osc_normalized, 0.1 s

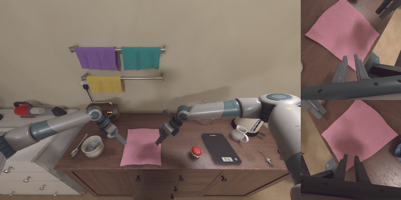R 515 -55 211, -8 46 -88, 66 -64 -39, 22. L 515 174 211, -8 -47 -88, -66 -64 40, 22. Base. Head 0 35. Camera 143 1 801, 82 0 -58, 0 -100 0

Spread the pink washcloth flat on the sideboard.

[0.075, 0.000, -0.008, -0.041, -0.047, 0.096, 0.65, 0.074, -0.006, -0.010, 0.025, -0.033, -0.098, 0.65, 0.000, 0.000, 0.000, 0.000, 0.000]
